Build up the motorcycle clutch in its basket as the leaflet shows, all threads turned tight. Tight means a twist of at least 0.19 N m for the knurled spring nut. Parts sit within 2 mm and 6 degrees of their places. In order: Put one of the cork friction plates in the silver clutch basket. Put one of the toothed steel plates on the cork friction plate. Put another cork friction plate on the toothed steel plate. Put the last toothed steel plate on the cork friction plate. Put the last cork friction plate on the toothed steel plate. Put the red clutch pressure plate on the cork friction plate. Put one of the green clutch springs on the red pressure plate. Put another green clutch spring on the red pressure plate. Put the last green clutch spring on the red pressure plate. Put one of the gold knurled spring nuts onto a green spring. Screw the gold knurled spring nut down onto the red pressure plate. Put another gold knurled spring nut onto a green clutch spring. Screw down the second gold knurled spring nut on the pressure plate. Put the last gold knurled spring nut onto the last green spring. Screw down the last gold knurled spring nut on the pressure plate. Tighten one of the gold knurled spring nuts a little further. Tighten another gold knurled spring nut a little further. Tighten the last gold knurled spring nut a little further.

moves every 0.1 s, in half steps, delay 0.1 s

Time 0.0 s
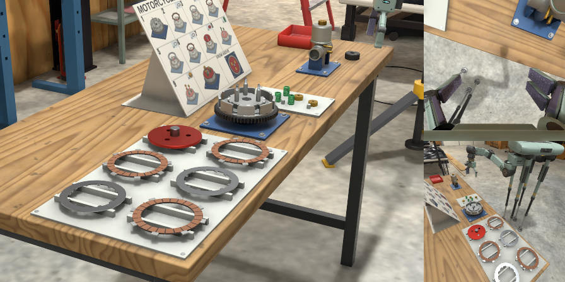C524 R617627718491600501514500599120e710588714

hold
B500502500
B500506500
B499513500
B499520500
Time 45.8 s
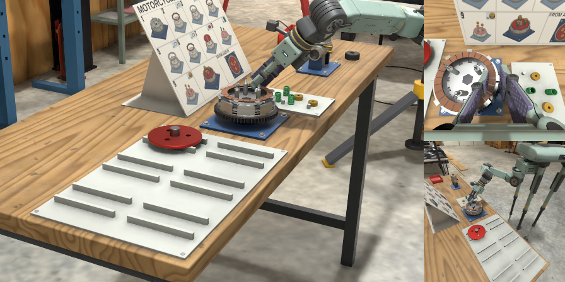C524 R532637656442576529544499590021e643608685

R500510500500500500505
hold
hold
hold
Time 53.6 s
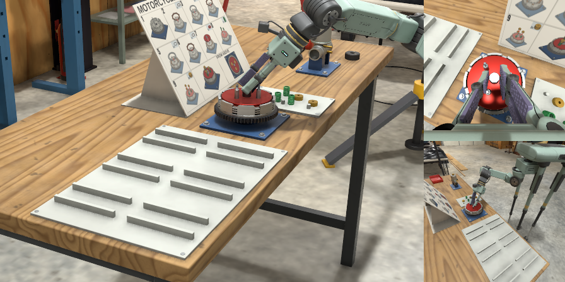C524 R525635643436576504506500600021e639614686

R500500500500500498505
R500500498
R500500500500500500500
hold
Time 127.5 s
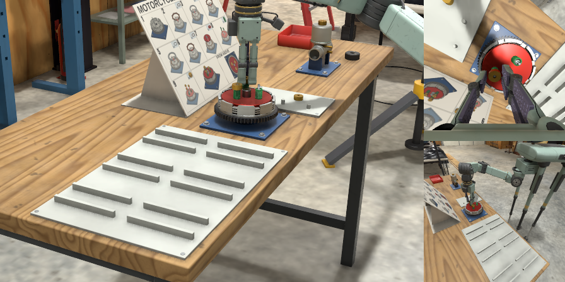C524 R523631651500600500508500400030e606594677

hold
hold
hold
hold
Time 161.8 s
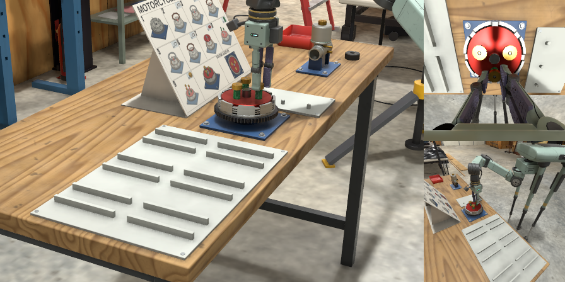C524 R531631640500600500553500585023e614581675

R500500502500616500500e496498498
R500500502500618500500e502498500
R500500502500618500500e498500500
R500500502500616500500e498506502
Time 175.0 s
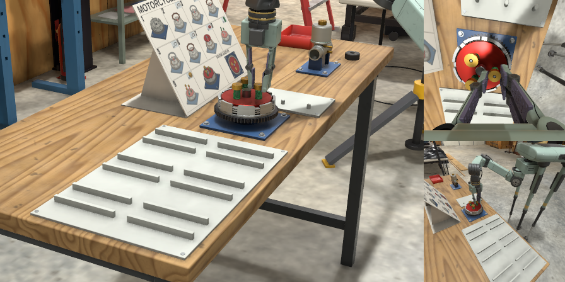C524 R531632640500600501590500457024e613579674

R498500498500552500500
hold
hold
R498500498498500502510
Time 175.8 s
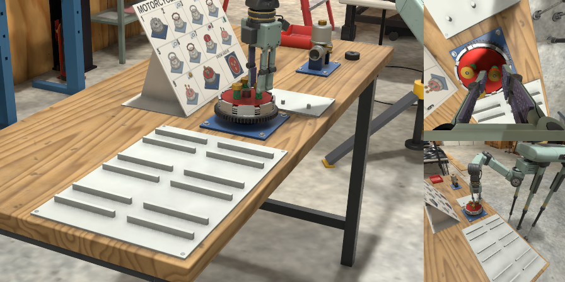C524 R530632640500600500565500424030e615575672

R500494500500454500500
R500486500500412500500e490530512
R500480500500388500500e486534511
R498480500500384500500e484534509
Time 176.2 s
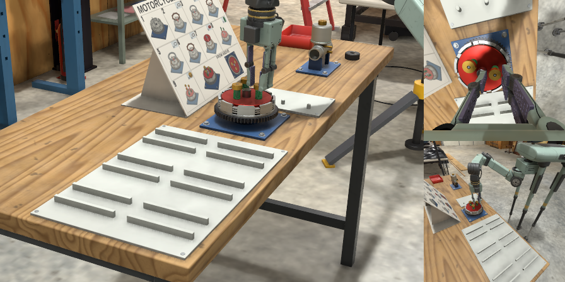C524 R530630640500600500585500447030e614578673

R492484500502382500500e480534507
R486490500500382500500
R482496499500384500500
R478500499500382500500
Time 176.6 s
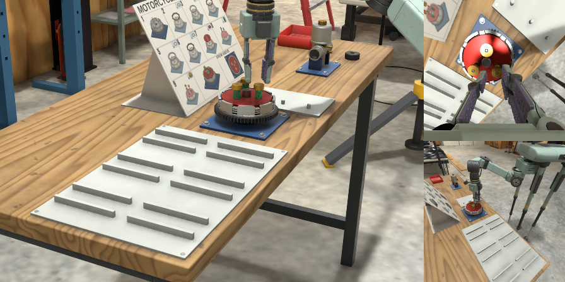C524 R529627640500600500596500526030e610585675

R474500499500382500500e474506491
R472500499500386500500e476498489
R472500497500384500500
R474500499500384500500e478498489
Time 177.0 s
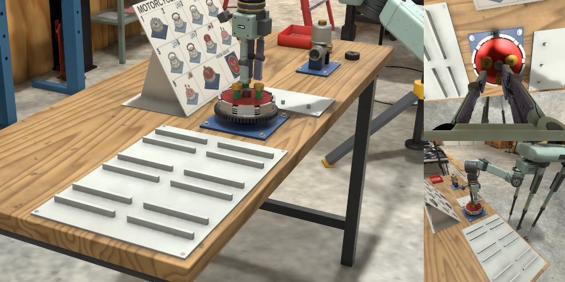C524 R524627640500600500545500589030e604588674

R476500499500384500500e482496489
R480500499500384502500e482506493
R486506498500384502500e490500496
R492512500500382500500e496500498
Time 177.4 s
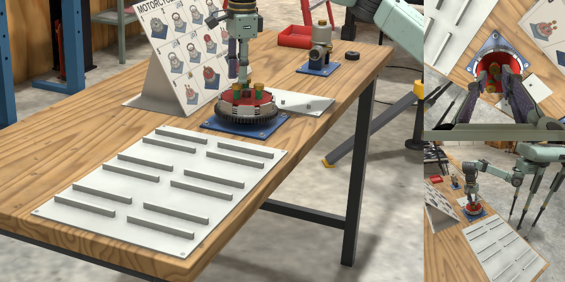C524 R519627639501600500466500594030e600589672

R498514502500384500500e496512502
R498518500500382500500e504508504
R500518500500384500500e506504504
R500512500500382500500e500512504
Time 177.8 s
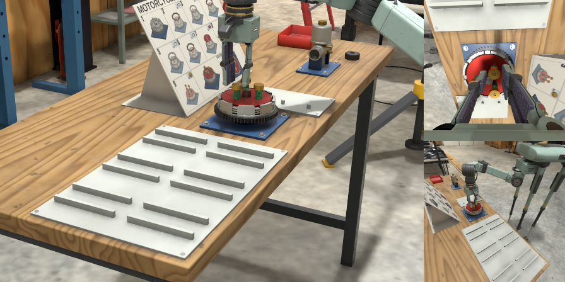C524 R518630639500600500407500538030e599590672

R500508500498384500500e504500502
R500504500500382500500e504494500
R502500500500382500500
R500498500500382500500e498502500
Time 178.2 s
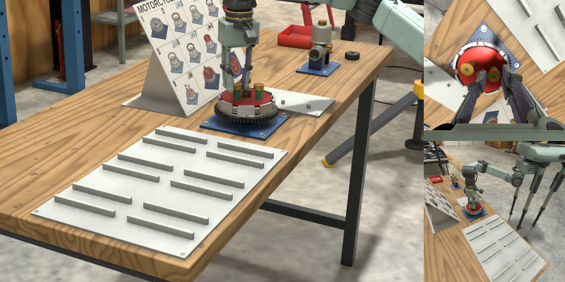C524 R518632639500600500410500457030e600590672

R498500500500382500500e500494498
R500500500500384500500
R500500500500382500500
R500500500500390500470
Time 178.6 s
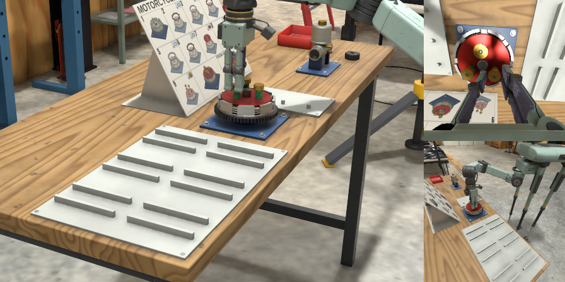C524 R518631639500600500471500404030e599590672

R500500500500428500500
hold
hold
R500500500500500500500
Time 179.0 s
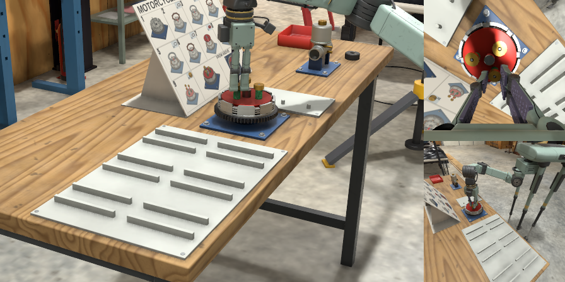C524 R518631639500600500523500403024e598594673

hold
R500500500500508500500
R498500500500544500500
R496500502500586500500
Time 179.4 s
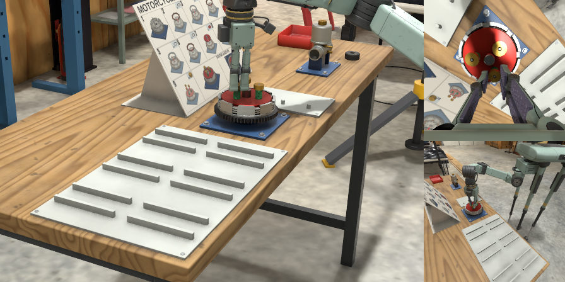C524 R518631639500600500521500402023e598594673

R494500504500608500500
R494500506500614500500
R494500506502616500500
R496500506502614502500
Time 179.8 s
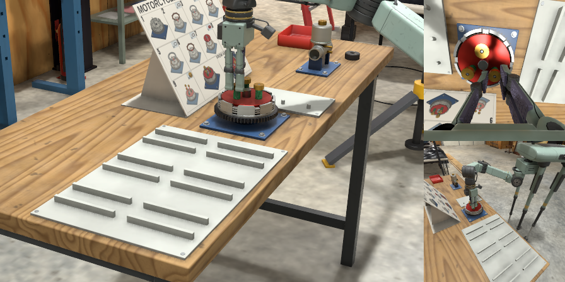C524 R518631639501600499455500411023e599590672

R496500508502616502500
R498500508502614502500e512464492
R500500508504614502500e514464493
R500500508504614500500e512466490
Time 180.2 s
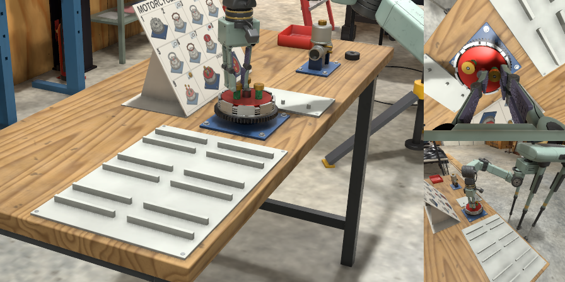C524 R518631639501600499404500471023e601585671

R502500506502616500500e506490498
R502500506502616500500e504496500
R504500506502616500500e504504504
R504500504502616498500e502502502
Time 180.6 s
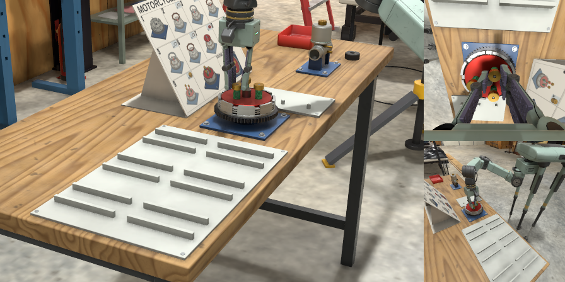C524 R518632639500600499413500549023e603581670

R504500504502616498500
R506500502502618498500e500498500
R506500500502618498500
R506500498500618498500e500506502
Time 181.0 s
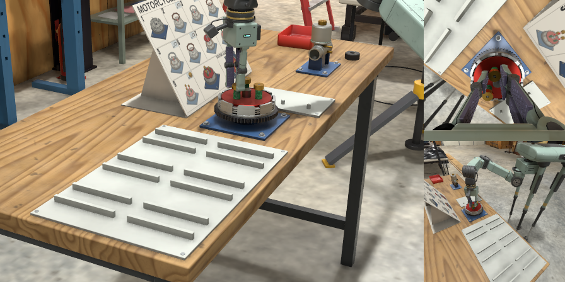C524 R518632639499600500474500597023e603581670

R506500498500616498500e498504500
R504500496500616498500
R504500496500618498500e496500498
R504500494500616498500
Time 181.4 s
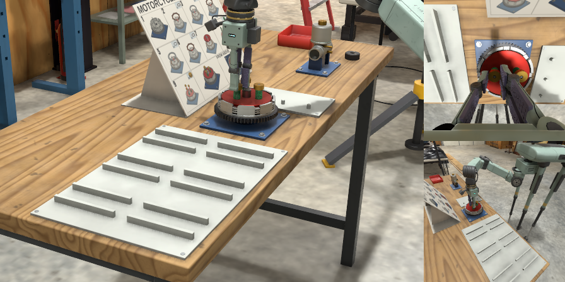C524 R518632639499600500553500585023e603580670

R502500494498616498500e494506500
R500500494498616498500e494506500
R500500494498616498500
R498500496498616500500e496502500
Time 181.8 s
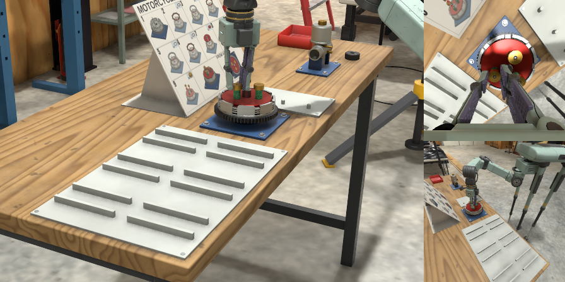C524 R518632639500600501598500520024e602581670

R498500498498614500500e498504502
R498500496498610500500
R498500500500572500500
hold
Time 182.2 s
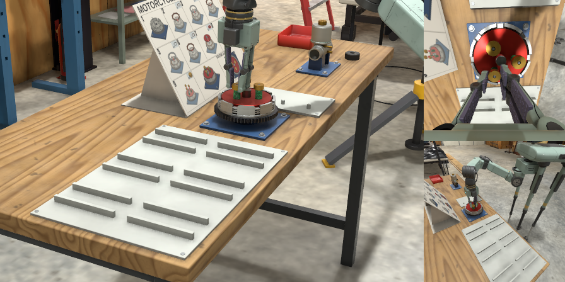C524 R518632639501600500583500445024e602580670

hold
hold
R496500498500502502510
R496500498500502502507
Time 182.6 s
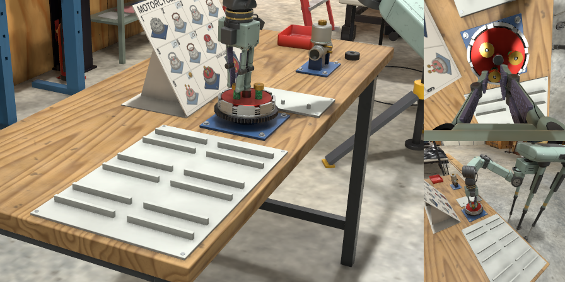C524 R518632639501600500575500434023e602579669

R498500498500500500500
hold
R500496500500476500500
R500490500498434500500
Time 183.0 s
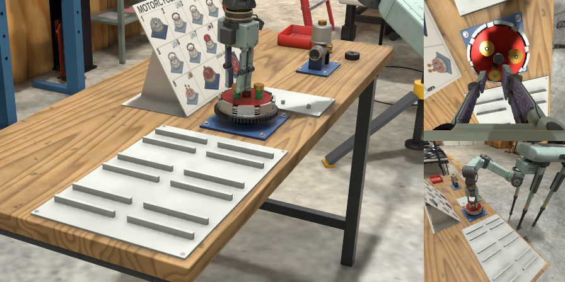C524 R517632639500600500575500434030e602579669

R500484500498402500500e494526508
R500480500500392500500e492524506
R502482504500390500500e494522506
R506486510500390500500e498522508
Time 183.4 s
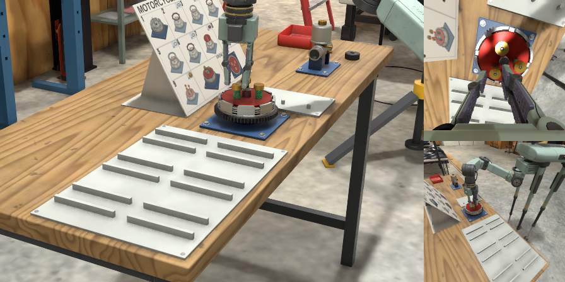C524 R517629639500600500599500487030e601583670

R507494516500390500500e502526512
R509498520500390500500e506526512
R511500522500388500500e510522512
R515500527500388500500e520500509
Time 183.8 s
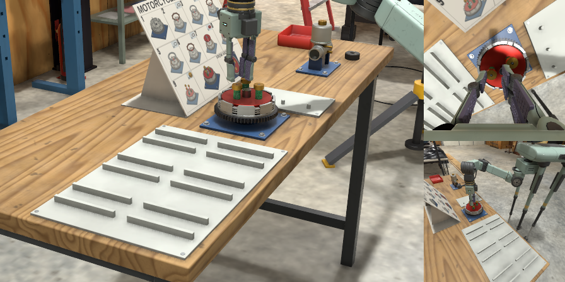C524 R519627642500600500580500560030e601588672

R515500529500390500500e520498509
R513500526500390500500e520498509
R511500524500388500500e518494507
R509500520500392500500
